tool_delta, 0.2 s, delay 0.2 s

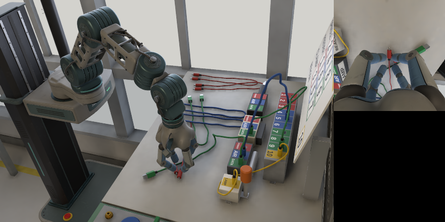R -51 731 732, 1 100 2, -53 -1 85, 27, tips 0 -23 158, 23 0 157, 0 23 158, -23 0 158. Base. Camera 1634, -7 59 81, 99 12 0

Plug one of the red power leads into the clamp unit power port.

R505492505483483501486t500508500i493500500m500493500r507500500 B500500500
